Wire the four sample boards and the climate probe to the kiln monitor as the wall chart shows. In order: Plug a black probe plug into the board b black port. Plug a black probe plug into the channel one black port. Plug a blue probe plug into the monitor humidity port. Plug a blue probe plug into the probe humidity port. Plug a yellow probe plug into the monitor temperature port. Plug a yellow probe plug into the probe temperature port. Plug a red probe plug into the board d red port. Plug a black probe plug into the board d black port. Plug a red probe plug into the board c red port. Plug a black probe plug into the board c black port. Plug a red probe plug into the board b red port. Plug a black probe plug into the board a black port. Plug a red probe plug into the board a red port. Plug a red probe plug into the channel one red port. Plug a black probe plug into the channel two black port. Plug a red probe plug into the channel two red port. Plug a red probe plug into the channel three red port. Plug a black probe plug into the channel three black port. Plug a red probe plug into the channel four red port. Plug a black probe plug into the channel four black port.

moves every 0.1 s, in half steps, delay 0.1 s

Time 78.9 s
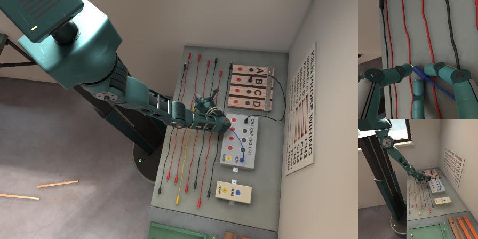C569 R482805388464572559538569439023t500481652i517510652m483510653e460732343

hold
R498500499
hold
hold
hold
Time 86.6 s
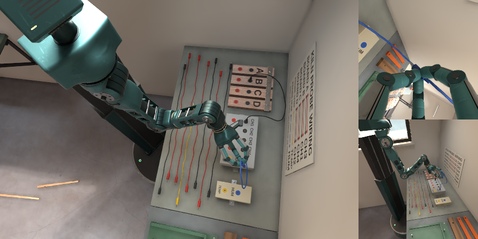C569 R526741292549540422507410458002t500497650i510506650m490506651e444737339

R549546412500468524500t500503498
R532564423506466523500t500504497
R512584440510464521500t500505496
R493600458513464519500t500506495
R473608479515466518500t500504497
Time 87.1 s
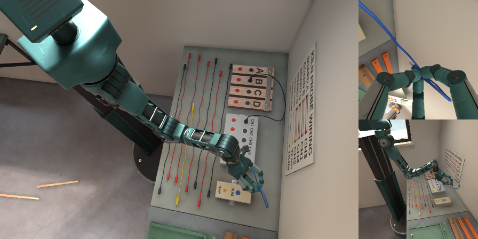C569 R538756271559551438536414464002t500497649i510506650m490506651e454733328

R461608492517466514500
R452598503515468510500
R448582508513470506500
R448558508508472503500
R452534503502474501500
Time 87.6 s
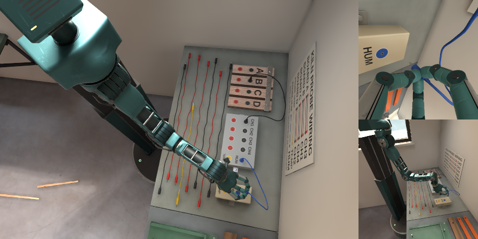C569 R527783269568565465556424468002t500497649i510506650m490506651e446735324

R470516501500484500500
hold
hold
hold
hold
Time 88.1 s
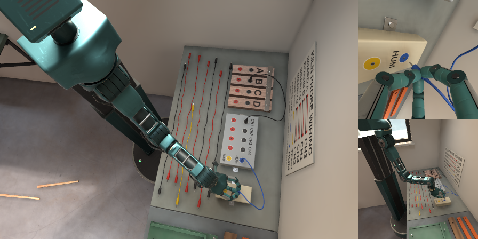C569 R521788270571565475560424474002t500497649i511506650m490506651e442736325

hold
hold
hold
R501506498501500506500
R501512498502500511500
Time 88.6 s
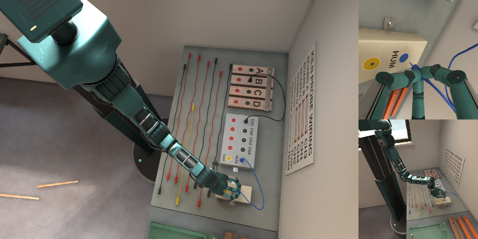C569 R521788270571565475560424474002t500497649i511506650m490506651e442736325

R501514498503500510500
R501514498
R500516500
R499514502
R499510502
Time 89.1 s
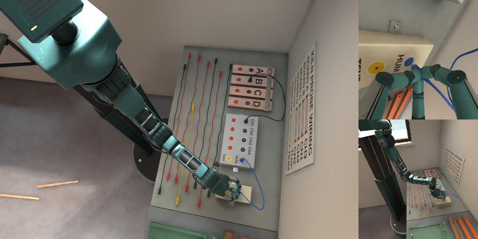C569 R521792270567570476564428473002t500497649i511506650m490506651e445735323

hold
hold
R499514502
R499522502
R499524502
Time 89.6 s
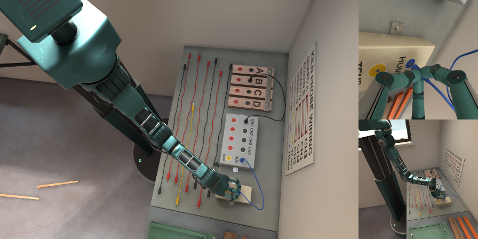C569 R521793270568569476564428473002t500497649i511506650m490506650e445735323

R499524502500500503500t500501501
R499524502t500502501
Rt500503501
Rt500505499
Rt500506498
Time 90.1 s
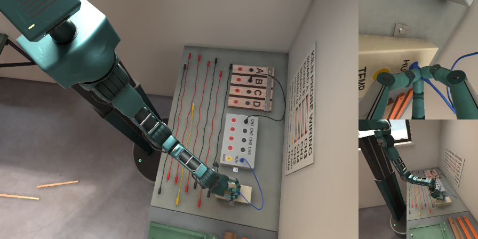C569 R521795270568569475564427474002t500496650i510506650m490506650e445735323

Rt500507496
hold
R503512500t500501499i474485479m527484478
R502506501i490494494m510494494
R502500501t500499500i501500500m499500500
Ri501501500m499501500
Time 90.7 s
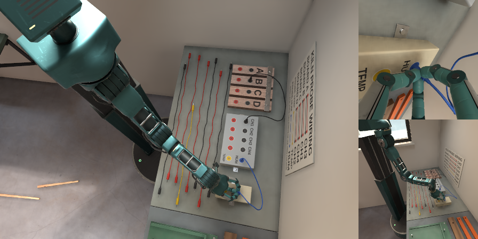C569 R521795270568569475564428474002t500496650i511506650m490506651e444735323

R503500500t500498500i502501500m498501500
Rt500497500i502501500m498501500
R500498500t500492501i506503501m495503501
R497492500t500488502i509505502m492505502
R490484503t500489502m492504502
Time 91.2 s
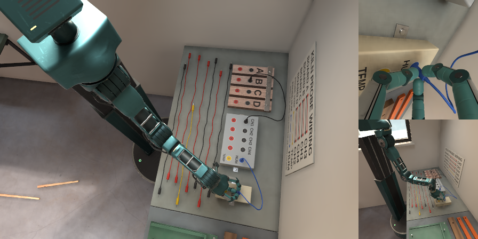C569 R521795270567570476565428473013t500490651i515509651m485509651e445735323

R480474508i503502501m497502501
R471464509i499500501m501499500
R465452512t500499500i497498501m503498500
R464448514499498502500
R470466511489488512500i498499500
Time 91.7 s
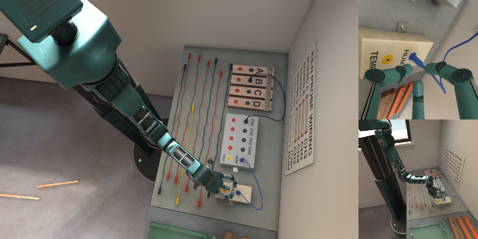C569 R514785272567570476565429474024t500481652i519511653m482510652e440737327

R479488505478478524500
R476502500473472535500
R464510499470470543500
R451516500470472547500
R440520502470474550500
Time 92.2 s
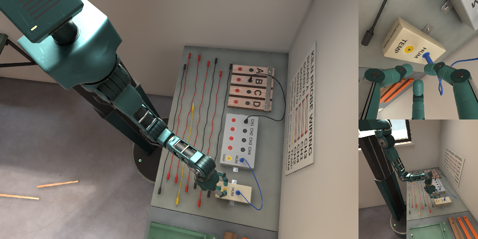C569 R505784273551581473585448505023t500481652i517510653m483510653e439738330

R434520500473474552500
R431522501475474553500
R431522501476472552500
R431522501476472552500
R431522501476472552500
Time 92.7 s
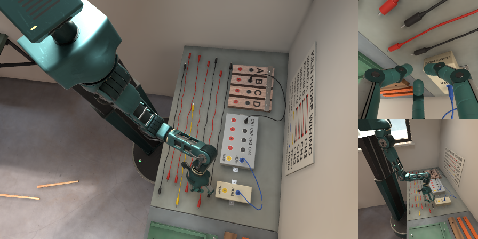C569 R485790273518590460593497536023t500481652i517510653m483510653e436739335

R431520501478472553500
R432518499479472554500
R435518499480470552500
R437520500482470551500
R442520499483470552500
